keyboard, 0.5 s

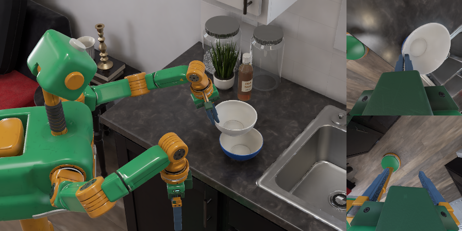R -33 1152 917, 0 100 0, 10 0 -100, 80. L 92 1297 1411, 27 96 8, 92 -28 27, 3. Camera 1462, -2 67 74, 100 3 0

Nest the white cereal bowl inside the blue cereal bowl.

L> d18 f15 s16 x3
